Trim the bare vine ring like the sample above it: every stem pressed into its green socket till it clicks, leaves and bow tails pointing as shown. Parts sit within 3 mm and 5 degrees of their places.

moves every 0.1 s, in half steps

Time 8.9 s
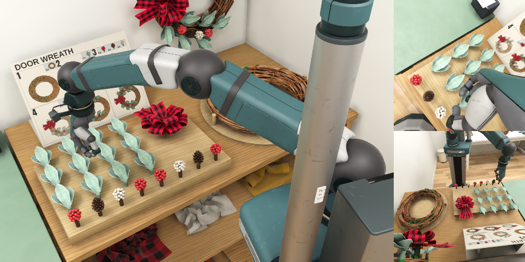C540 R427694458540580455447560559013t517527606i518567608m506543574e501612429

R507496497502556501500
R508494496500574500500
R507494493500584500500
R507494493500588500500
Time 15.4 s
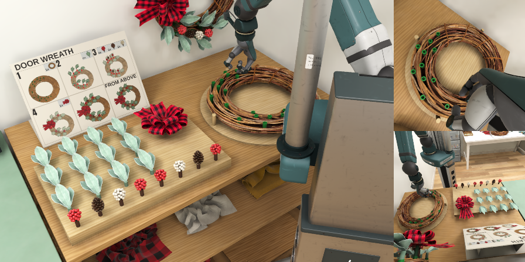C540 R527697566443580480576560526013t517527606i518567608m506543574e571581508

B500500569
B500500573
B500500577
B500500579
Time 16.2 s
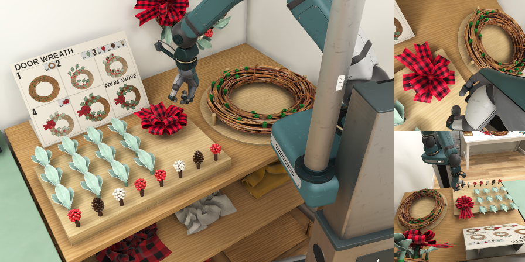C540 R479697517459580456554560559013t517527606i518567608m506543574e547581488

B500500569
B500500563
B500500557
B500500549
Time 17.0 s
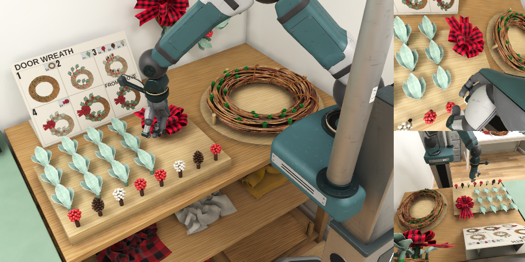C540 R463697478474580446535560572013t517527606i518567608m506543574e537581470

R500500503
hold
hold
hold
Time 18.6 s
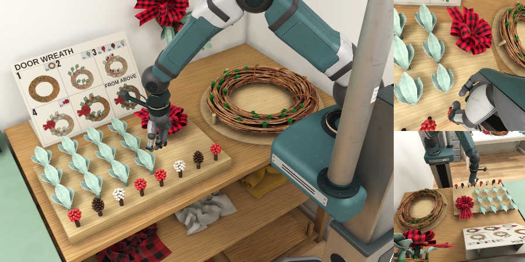C540 R464710480474580446535560572001t518540611i518567608m506543574e531587472

Rt500504503
Rt499500504
Rt499499504
Rt499499504
Rt500498504
Rt500497503
Rt499497503
Rt499497503
R500504500
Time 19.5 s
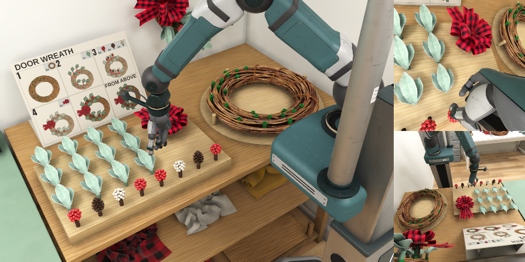C540 R463710480474580446535560572004t516537621i518567608m506543574e531587472

R500524500t500498502
R500546500t500498502
R500558500t499498502
R498562499t499498501
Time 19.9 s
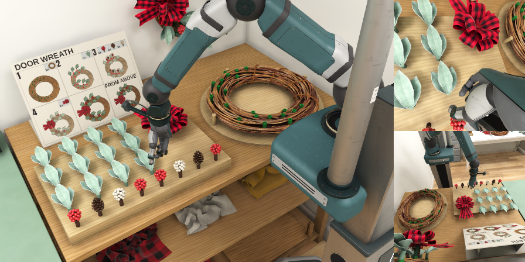C540 R463718480474580446535560572006t516534623i518567608m506543574e527592473

R501558498t499498501
R500550500500500503500t500498501
R493534503t500498501
R490518503
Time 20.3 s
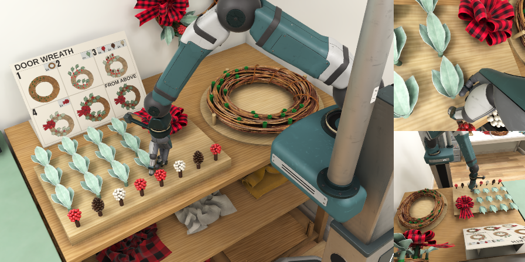C540 R463729480473580446534560572008t515532624i518567608m506543574e522599474

R486508502
R483502500
R488500499
hold
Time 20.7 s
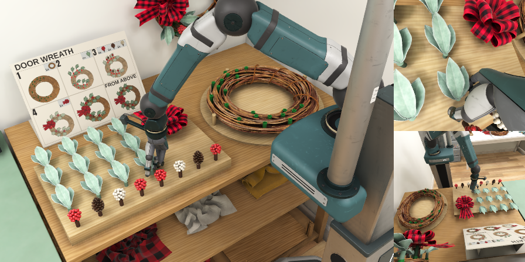C540 R460730480473580446534560572009t515532625i518567608m506543574e521601474

hold
hold
hold
Rt500482500
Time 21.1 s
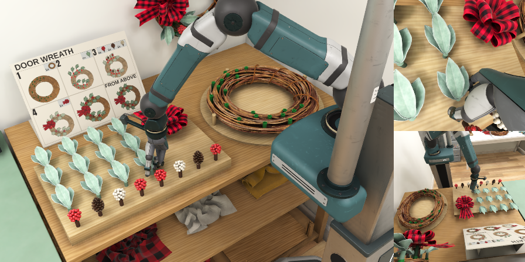C540 R460730480473580446534560572009t515531625i518567608m506543574e521601474

Rt500496500
Rt501517498
Rt502528495
Rt502523495
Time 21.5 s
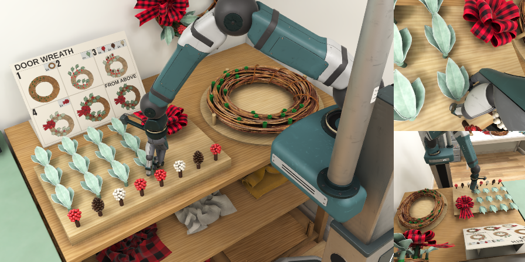C540 R460730480473580446534560572000t516544623i518567608m506543574e521601474

hold
Rt501508497
Rt502510495
hold
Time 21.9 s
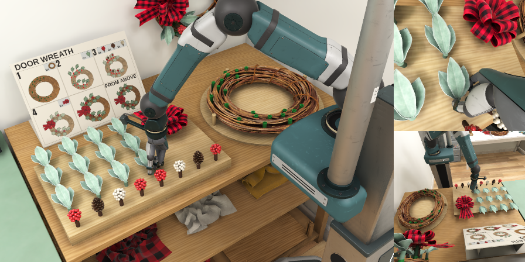C540 R460730480473580446534560572000t517548621i517569608m506543574e521601474

hold
R498494499
R498484499t502508496
R498472499
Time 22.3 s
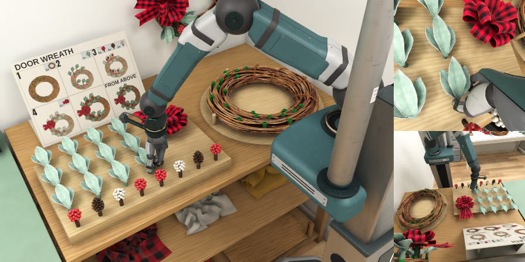C540 R459728479473580446534560572000t517549620i517570608m506543574e521601474

R500462500
R500462500
R498464499
R500458497
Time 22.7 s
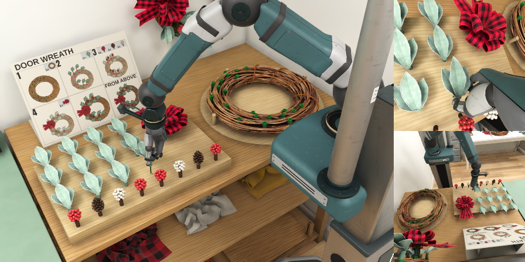C540 R459719479473580446534560572000t517549620i517570608m506543574e525595473

R500450500
R502454501
R500460500
R500452500
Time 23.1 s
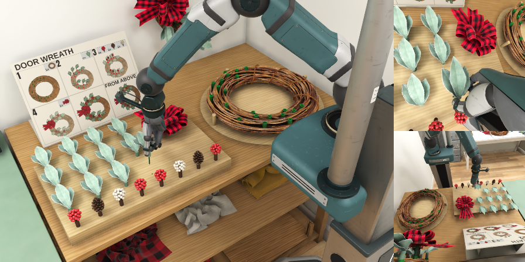C540 R459709479473580446534560572000t517549620i517570608m506543574e529590472

R503440507
R514442528500504500500
R524454549498508499500
R529472563500508497500
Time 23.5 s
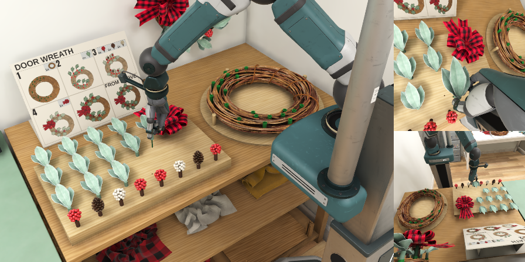C540 R462699485472580447537560571000t517549620i517570608m506543574e536583473

R533486571500510500500
R538496577500512500500
R542498585500512500500
R546500597500514500500
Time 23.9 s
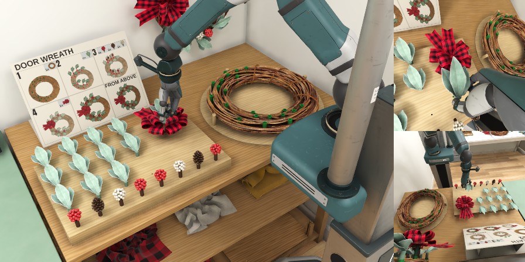C540 R471697505467580450543560567000t517549620i517570608m506543574e541581480

R551500606500516500500
R555500609500516500500
R553500608500516500500
R552502609500516500500
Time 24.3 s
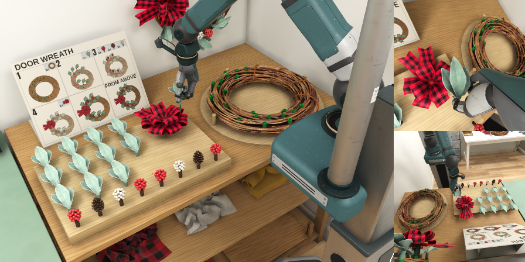C540 R483697529461580454551560561000t517549620i517570608m506543574e546581491

R552502609500516500500
R552500609500516500500
R552500609500516500500
R552500609500516500500
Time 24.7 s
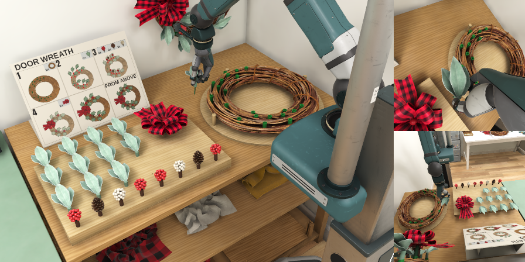C540 R494697553456580459559560554000t517549620i517570608m506543574e551585502

R552500609500516500500
R552500609500518500500
R552500609500518500500
R552500609502516501500
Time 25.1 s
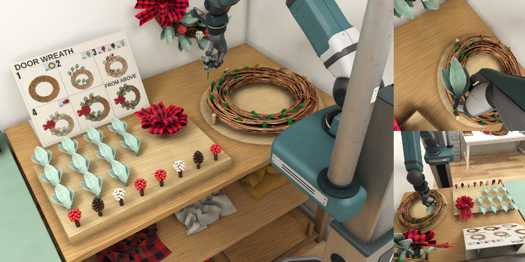C540 R506697578451580465565560546000t517549620i517570608m506543574e555592514

R552500609502516501500
R551500606500516500500
R551500606500516500500
R547504598502516501500
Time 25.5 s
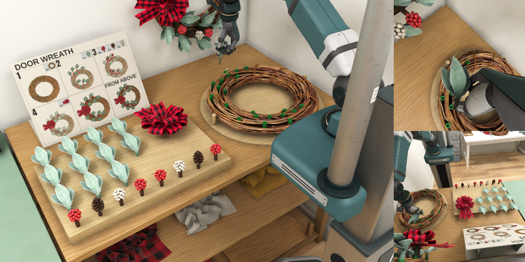C540 R517697602447580471570560538000t517549620i517570608m506543574e560604526

R539512585502514501500
R529536566502510501500
R520558544502506501500
R509558521
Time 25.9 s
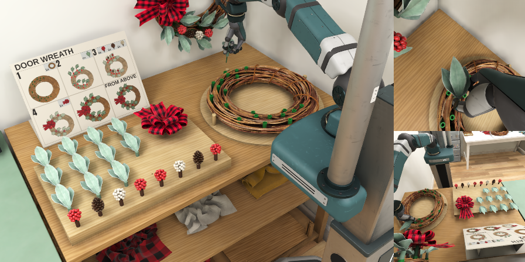C540 R523706615446580474573560533000t517549620i517570608m506543574e563621535

R503544507
R500522500
hold
R500500500
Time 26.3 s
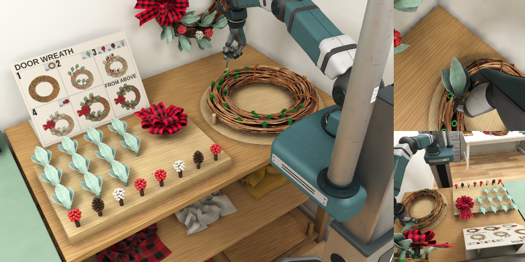C540 R523710615445580475572560534000t517549620i517570608m506543574e563624536

hold
R498502499
R496510499500502500500
R493518503500504500500
R493522503
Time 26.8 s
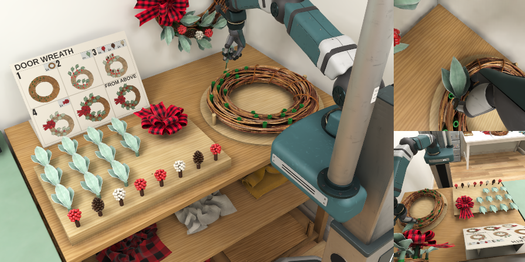C540 R522712615445580476573560533000t517549620i517570608m506543574e562626536

R497524500
R498520499
R498520496
R496522495
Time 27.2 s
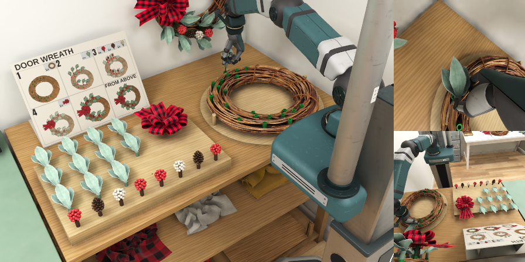C540 R522716615445580476573560532000t517549620i517570608m506543574e562629536

R495522494
R495520494
R494518495
hold
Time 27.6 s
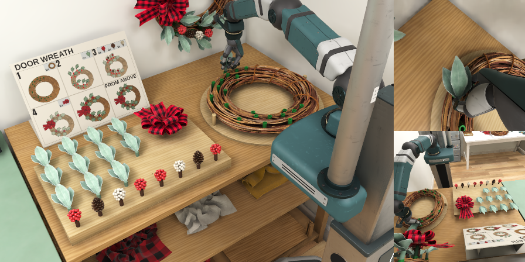C540 R521721614445580476573560532000t518549620i517570608m506543574e561631536

R498504499
hold
hold
Rt510480506i500499500
Rt510469507
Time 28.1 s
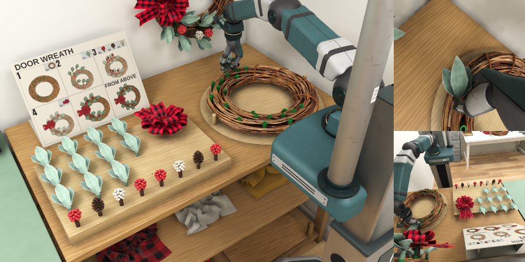C540 R521722614445580476573560532000t518549620i517570608m506543574e561631536

Rt510462506
Rt501491502i500501500
Rt496511499
Rt495519498
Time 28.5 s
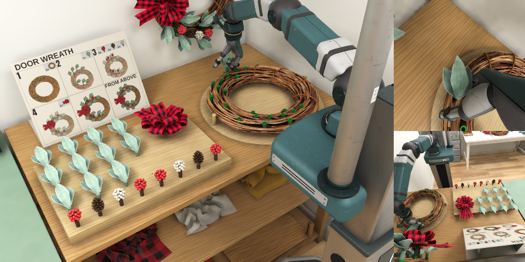C540 R521722613445580476573560532019t526523627i517570608m506543574e561631536

Rt496513498
hold
Rt499503499i500499500
hold
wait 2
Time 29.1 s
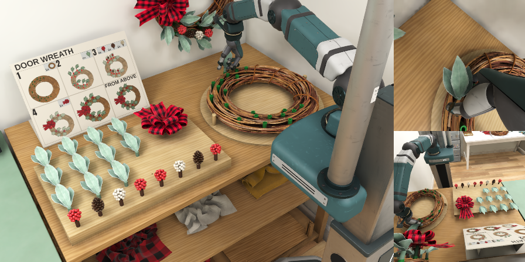C540 R521722613445580476573560532005t522536625i517570608m506543574e561631536

hold
hold
R503500500
R506498499
R506496495t499501500
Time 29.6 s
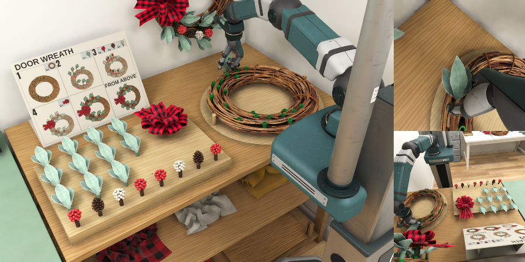C540 R521722613445580476573560532005t522536625i517570608m506543574e561631536

R508492489t496503500
R511488491t495504499
R514486495500504500500
R512482501500526500500t497502499
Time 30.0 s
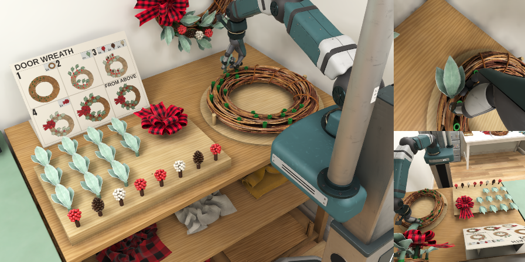C540 R524719612444580478574560529001t517540624i517570608m506543574e562625536

R508480506498546499500
R506488509498556499500t499501500
R503496512500552500500
hold
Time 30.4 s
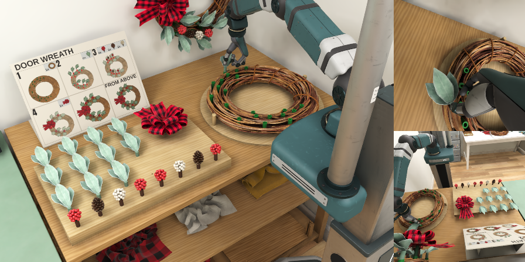C540 R525717615440580500580560500000t516541624i517570608m506543574e563623535

R500500503500496500500
R500500503500484500500
R500500503500482500500
R500500503500484500500
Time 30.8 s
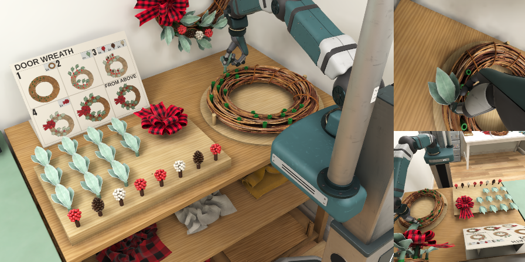C540 R525717615440580493579560509000t516541624i517570608m506543574e563624535

R502500501500488500500
R500500500500490500500
R499500502500490500500
hold
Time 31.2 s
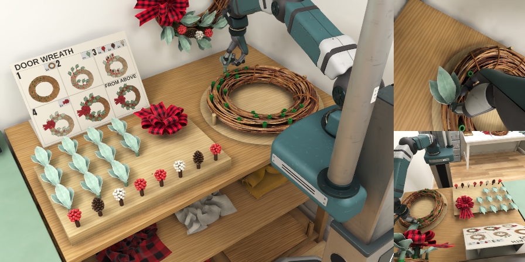C540 R525717615441580489579560514000t516541624i517570608m506543574e563625536

R500500500500498500500
hold
hold
R501502496500534500500
R500504493500570500500
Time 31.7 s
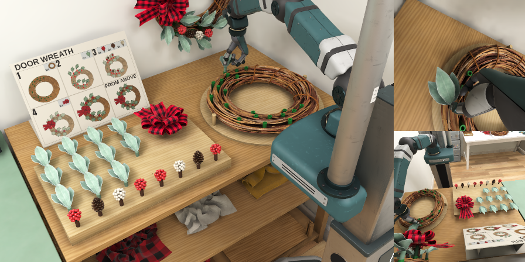C540 R525717615440580495580560507000t516541624i517570608m506543574e563624536

R498506489500582500500
R498508489500578500500
R497506493500548500500
R500506497
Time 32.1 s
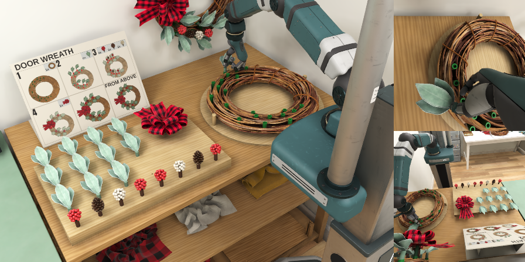C540 R524719614445580525572560466000t516541624i517570608m506543574e561620534

R500510500500502500500
R500516500t500500499
R500524500
R499530502t501499499
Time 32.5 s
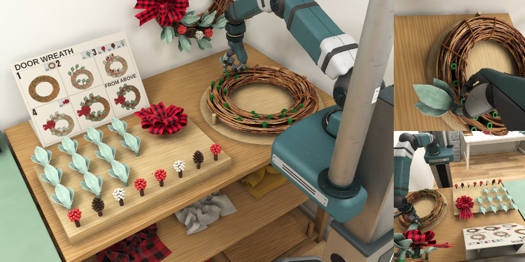C540 R525721614446580526572561466002t514540624i517570608m506543574e561621534

R499528502t502500498
R497532500t502503498
hold
hold
